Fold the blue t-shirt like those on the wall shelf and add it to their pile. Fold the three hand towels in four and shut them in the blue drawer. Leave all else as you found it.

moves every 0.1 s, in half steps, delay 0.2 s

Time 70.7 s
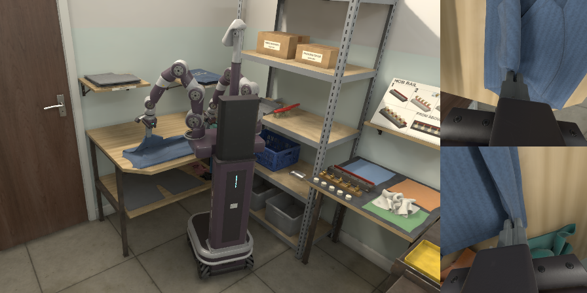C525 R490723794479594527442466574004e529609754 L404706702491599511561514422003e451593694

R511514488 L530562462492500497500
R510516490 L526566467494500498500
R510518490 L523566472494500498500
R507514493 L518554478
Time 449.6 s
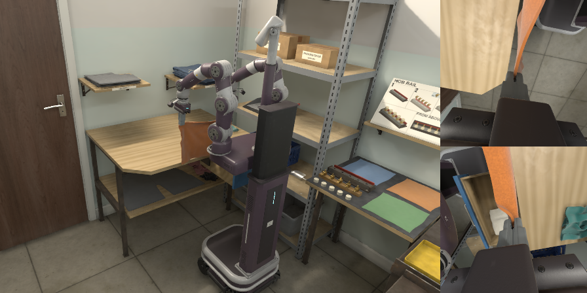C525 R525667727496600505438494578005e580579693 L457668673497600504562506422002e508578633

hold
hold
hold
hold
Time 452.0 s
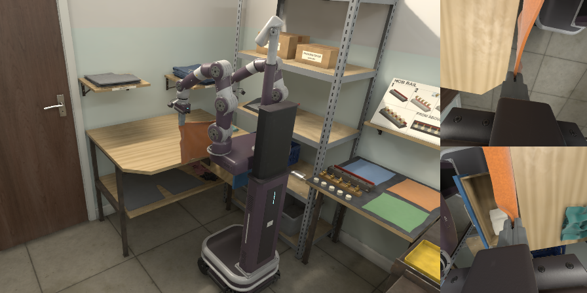C525 R525669727497600504438495578005e578579694 L456669672497600504562505422002e506578635

R483544524497500498500e452510532 L476536517e454504533
R474532536e454514533 L468528531497502500500e453510538
R467522546e454516536 L464520543e456516537
R462516549e454518536 L462516549e455518539
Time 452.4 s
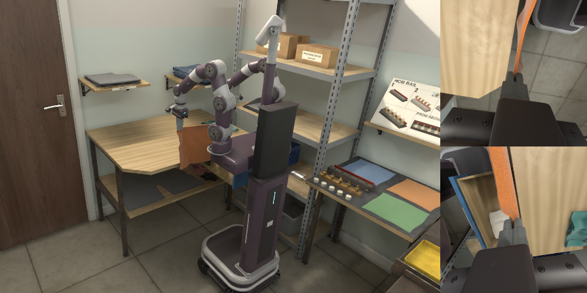C525 R522679730499600501438498578005e568580700 L452677674499600502562502422002e497580641

R461518551e457522536 L462516549502500501500e458518539
R462522549503500502500e457524536 L462522549503500502500e459522537
R462528549505500503500e460526535 L462526549505500503500e459524537
R462530549505500503500e460528535 L465530549505500503500e460526538
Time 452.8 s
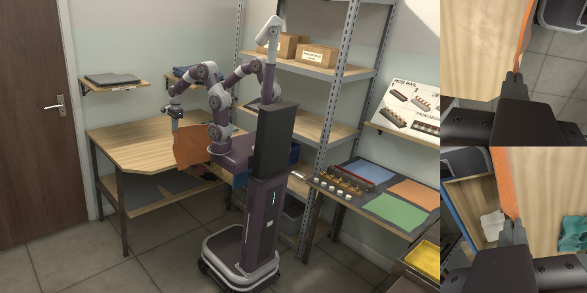C525 R514683741499600501438499578005e559585708 L444682684499600501562501421002e488584650

R463532548505500503500e460530535 L465532549505500503500e462528536
R466534547505500503500e463532535 L465534546505500503500e462532536
R467536546507500505500e464534533 L466536544505500503500e464532536
R466538544507500505500e465536532 L466536544507500505500e466534534
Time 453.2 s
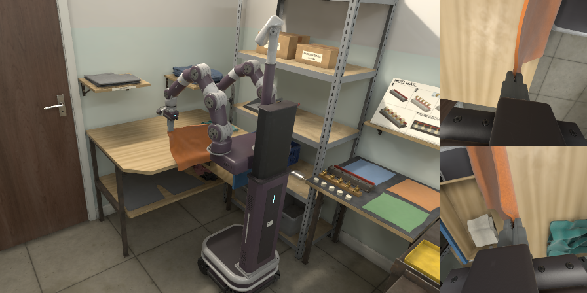C525 R506690751497600503438496578005e550591716 L436689695497600503562504422002e479590658

R465536546507500505500e467538533 L466534547507500505500e468536534
R463534548507500505500e468540531 L463532548505500506500e470538532
R463530548507500505500e471540531 L463530548505500506500e472540532
R463526548507500505500e473538527 L465526546507500505500e473538530
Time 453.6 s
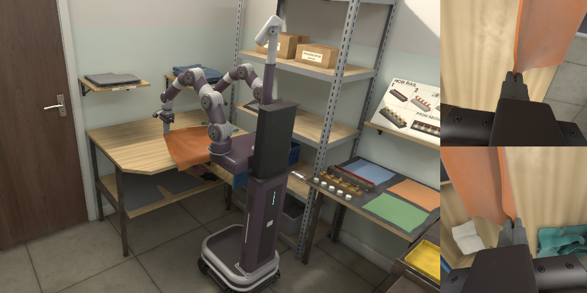C525 R499699760495600507438492578005e543599723 L428697704495600507562508422002e472598665

R469520540507500505500e479532522 L472520539507500505500e478532524
R480512528505500506500e487522515 L480512528e487522515
R491504513e494512508 L492504514e494512508
Re498504503 L498498506503500502500e498504503
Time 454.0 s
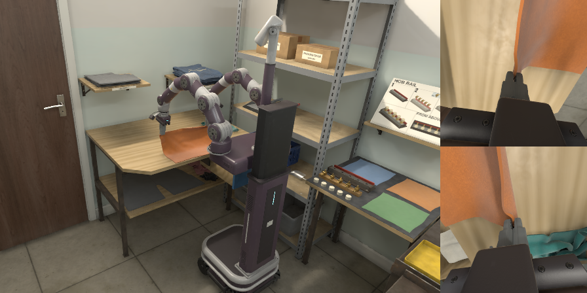C525 R491704769493599510438488577005e539606728 L421703713493599510562512422002e468605670

Le500500500
hold
L501498498
R502498501
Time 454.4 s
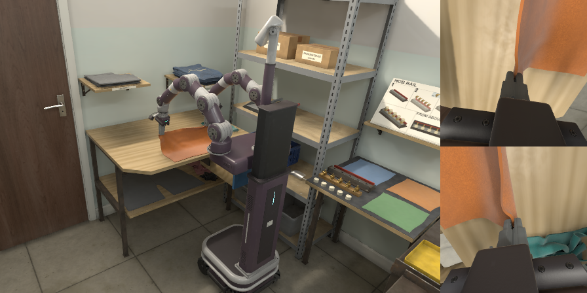C525 R491705770491599511438486577005e539606728 L420703714492599511562514423002e468605671

hold
hold
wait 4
R504498498e502510497 L502498497e505510496
R513498489500500497500 L512498487498500499500
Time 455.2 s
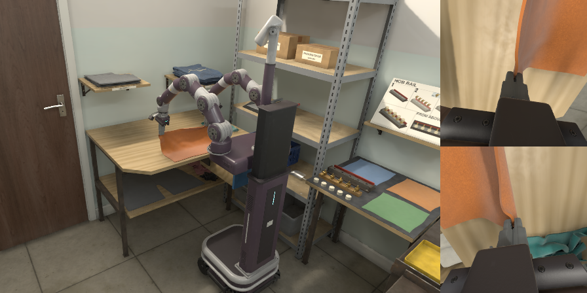C525 R491705771491599511438486577005e539606728 L420703714492599511562514423002e468605670

R525498476498502496500 L525498476497500498500
R536498464495502497500 L537500462495502497500
R543502457493500495500 L545506454493502495500
R545508454492500494500 L547512448492500494500
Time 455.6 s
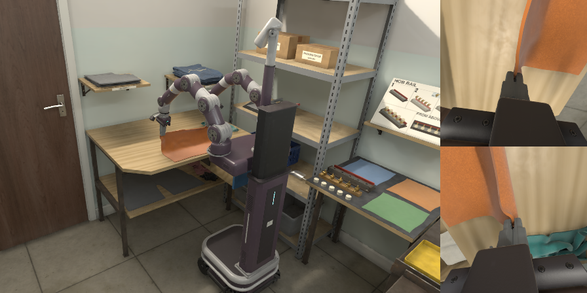C525 R495705766493599509439488578005e541605726 L424704710493599509562511422002e470604668

R545516454493500493500 L546518449492500494500
R545524454493500493500 L544526453492500494500
R545530454492500494500 L541532453493500495500
R541534456493500495500 L539538452493500495500
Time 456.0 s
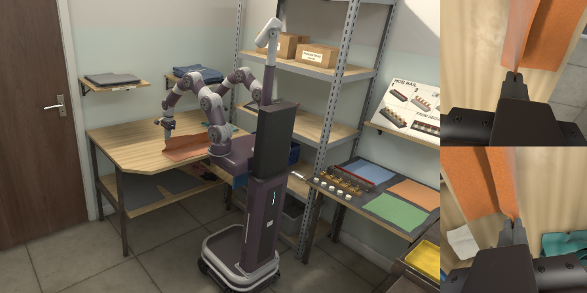C525 R504708757497600504438495578005e544602723 L434708700497600504562505422002e473600665

R540536457495500497500 L537540455494502498500
R536538460 L535542458
R533538464 L531544463497500498500
R528538468 L526542467
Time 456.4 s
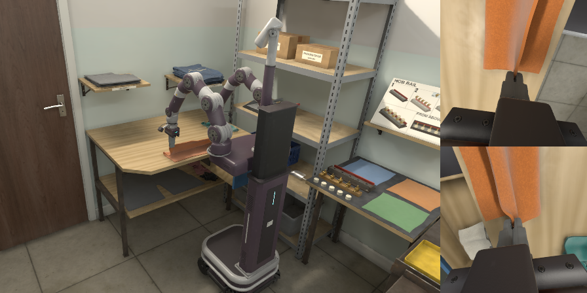C525 R512716748500600501438499578005e544602722 L442716691499600501562501421002e473601664

R524536473 L521538474
R520532480 L518534478
R514528483 L514528483
R512522487 L512522487
